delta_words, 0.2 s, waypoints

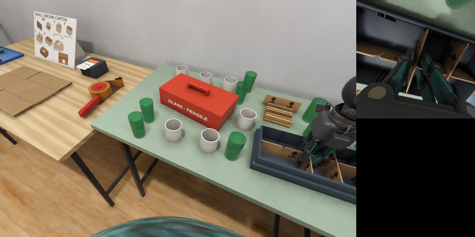R 400 439 288, 0 100 0, 92 0 -39, 18. Base. Camera 497, 0 70 71, 100 0 0

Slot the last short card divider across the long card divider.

R up 4
